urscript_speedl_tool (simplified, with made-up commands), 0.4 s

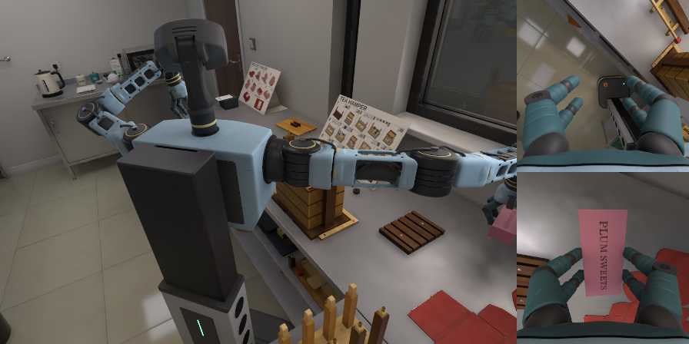R 666 633 621, 17 98 2, 67 -10 -74, 50, tips 18 -32 131, 19 34 131, -19 33 131, -19 -33 131. L -305 410 1095, 21 97 12, 91 -15 -37, 61, tips 19 38 131, 19 -39 131, -19 -38 131, -19 38 131. Base. Camera 753, -5 54 84, 100 9 0

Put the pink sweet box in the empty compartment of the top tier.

right: speedl(in_tool([0.026, 0.014, -0.192, 0.00, 0.00, -0.02]), a=5)
right: rq_move(175)
right: set_thumb([0.000, 0.000, 0.000])
right: set_index([0.000, 0.000, 0.000])
right: set_middle([0.000, 0.000, 0.000])
right: set_ring([0.000, 0.000, 0.000])
left: speedl(in_tool([0.000, 0.000, 0.000, 0.00, 0.00, 0.00]), a=5)
left: rq_move(116)
left: set_thumb([0.000, 0.000, 0.000])
left: set_index([0.000, 0.000, 0.000])
left: set_middle([0.000, 0.000, 0.000])
left: set_ring([0.000, 0.000, 0.000])
set_base([0.000, 0.000, 0.000])
